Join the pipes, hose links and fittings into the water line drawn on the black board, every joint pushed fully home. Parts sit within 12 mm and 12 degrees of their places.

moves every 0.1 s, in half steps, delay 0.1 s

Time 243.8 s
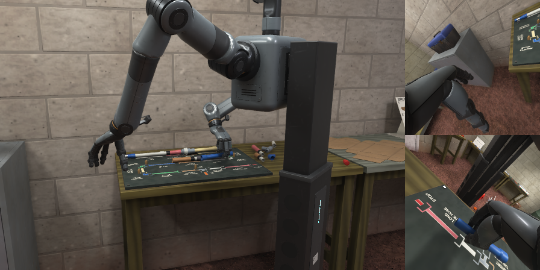C513 R521613645500600500544500410013t516529624i525559624m506558625r487542557e581525682 L422588524500600500588500452096t517513622i529394623m506393625r482393621e480472470

B562503532
B558503531
B552503528
B545502523
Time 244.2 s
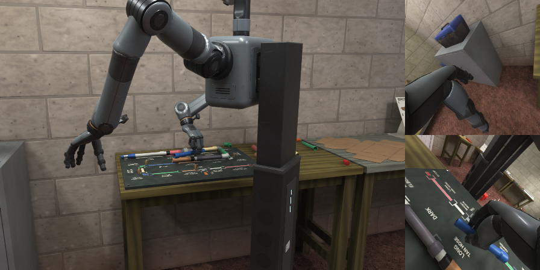C513 R489613655500600500554500416013t516529624i525559624m506558625r487542557e544525698 L404589524500600500593500462096t517513622i529394623m506393625r482393621e468472476

Rt506534486r500501499 B536502517
L504498499 B528501513
B519501508
B509501503
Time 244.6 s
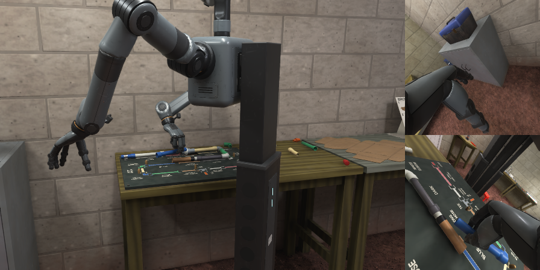C513 R468613659500600500560500420013t517529624i525559624m506558625r486543556e521525706 L392589523500600500595500468096t517513622i529394623m506393625r482393621e459472480

hold
hold
hold
hold
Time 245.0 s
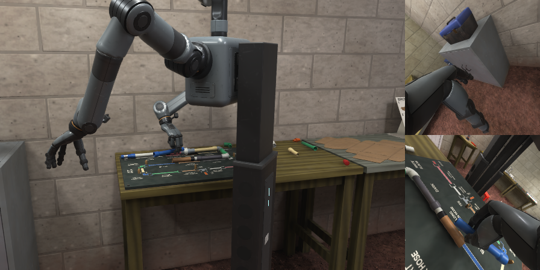C513 R467613660500600500560500420013t517529624i525559624m506558625r486543556e518525707 L391589524500600500595500468096t517513622i529394623m506393625r482393621e457472481

hold
hold
hold
L503498499
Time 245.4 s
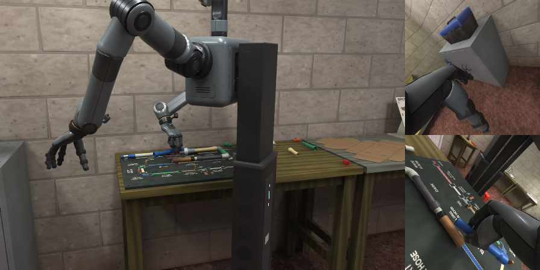C513 R466613660500600500560500420013t517529624i525559624m506558625r486543556e518525707 L391589523500600500595500469096t517513622i529394623m506393625r482393621e457472480

hold
hold
R487500493500506500500
R468500482500516500500
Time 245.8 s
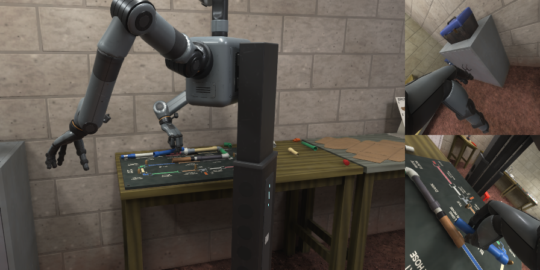C513 R466613660500600500560500420013t517529624i525559624m506558625r486543556e518525707 L391588523500600500595500469096t517513622i529394623m506393625r482393621e458472480

R450500474500524500500
R442500467500528500500
R444506467500528500500
R447514471500526500500
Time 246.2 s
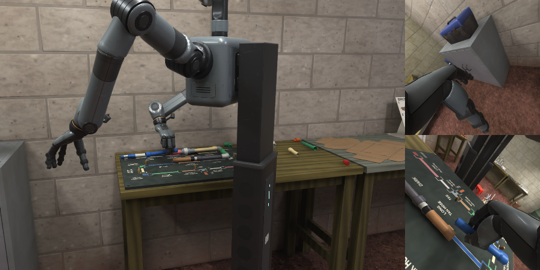C513 R457613654500600500546500411013t517529624i525559624m506558625r486543556e513528704 L391588523500600500595500469096t517513622i529394623m506393625r482393621e458472480

R461522478499520502500
R479526488499512502500t503534486i499484493
R493524495
R496514499502502501500
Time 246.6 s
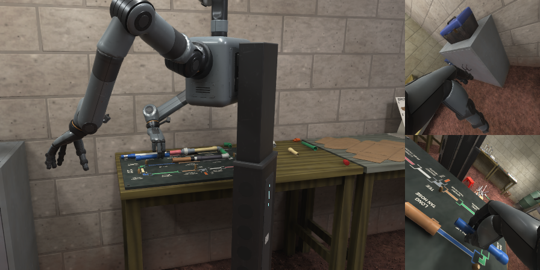C513 R448617649500600500532499405013t517529624i525559624m506558625r486543556e508533700 L391589523500600500595500469096t517513622i529394623m506393625r482393621e458472480

R498506499
hold
R500500500499500502500
R500500500
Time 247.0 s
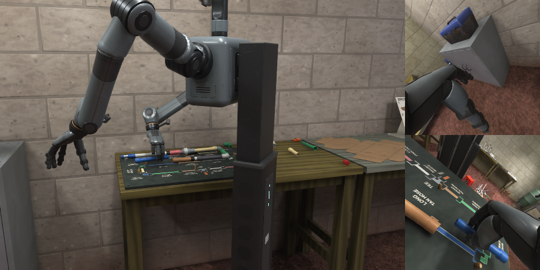C513 R448619649500600500531500405013t516529624i525559624m506558625r486543556e508533699 L391589523500600500595500469096t517513622i529394623m506393625r482393621e458472480

hold
hold
R510516525500494500500
R516532544499488502500
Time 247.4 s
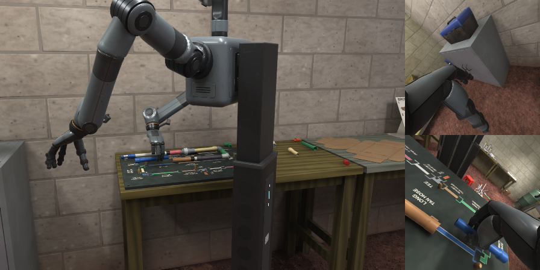C513 R447619649500600500531500405013t516529624i525559624m506558625r486543556e508534699 L391589523500600500595500469096t517513622i529394623m506393625r482393621e458472480

R515532537
R508524520
R502516507
R500508500
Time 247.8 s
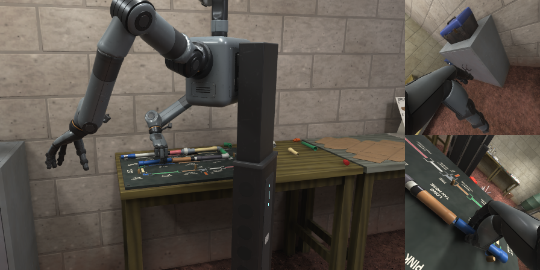C513 R450626657499600500536500407013t516529624i525559624m506558625r486543556e510535699 L391588523500600500595500469096t517513622i529394623m506393625r482393621e458472480

hold
R500506500
hold
hold
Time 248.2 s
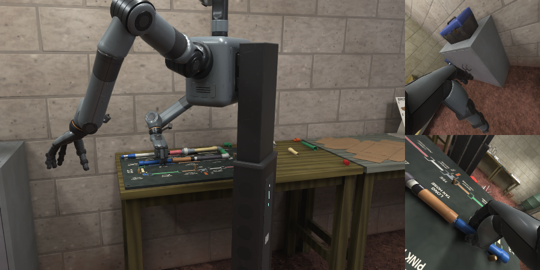C513 R450626657499600500536501407013t516530624i525559624m506558625r486543556e510536699 L391588523500600500595500469096t517513622i529394623m506393625r482393621e458472480

R502502501
R506498502501500498500
R508496503
R509496503
R516498503
